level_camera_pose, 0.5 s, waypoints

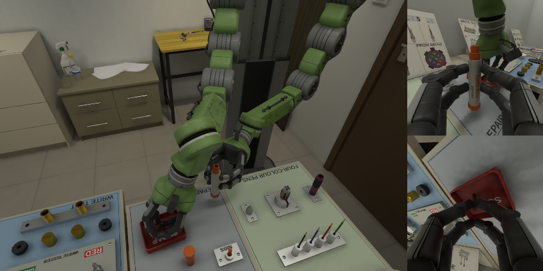R -103 520 279, -37 90 -23, 93 34 -14, 1, tips 18 -9 146, 18 8 147, -18 3 146, -18 -7 146. L 32 465 381, -48 0 -88, -88 0 48, 14, tips 19 14 146, 18 -16 146, -18 -16 146, -18 15 146. Base. Camera 564, 0 65 76, 100 0 0
R474630320463590477593534486001t500500500i500500500m500500500r500500500 L508616345452500412412500548014t500500500i500500500m500500500r500500500 B500500500

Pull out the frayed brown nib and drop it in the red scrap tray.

R474630320463590477593534486005t500498500i500503499m500503499r500498500 L508616345452500412412500548001t500472485i501543470m501542472r501460474
